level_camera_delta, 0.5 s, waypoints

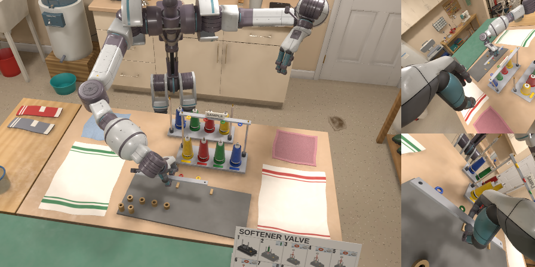R -113 1309 1058, 26 96 -6, 24 0 97, 6, tips 24 38 132, 27 75 135, 9 54 80. L 369 867 1316, 0 100 0, 54 0 84, 46, tips 21 -25 153, 34 -91 155, 9 -91 154. Base. Camera 1372, 1 69 72, 100 -1 0

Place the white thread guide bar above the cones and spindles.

R502482502500500500494t501508497i501492497m500502499 L500500500500500500501t500500500i500500500m500500500 B500500500
